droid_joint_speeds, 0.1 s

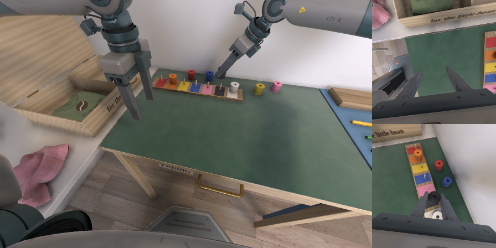R joints 111 34 -100 94 -73 62 1, 691 -76 900, 25 40 -88, 84 -54 0, 37. L joints 121 43 -93 128 118 -90 -13, 428 177 913, 0 0 -100, 99 -12 0, 80. Torso joints 471. Base. Camera 132 9 1193, 64 8 -76, 12 -99 0

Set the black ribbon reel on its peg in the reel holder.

[-0.05, 0.01, -0.01, 0.03, -0.05, -0.04, 0.01, 0.74, 0.00, 0.00, 0.00, 0.00, 0.00, 0.00, 0.00, 0.37, 0.000, 0.000, 0.000, 0.00]
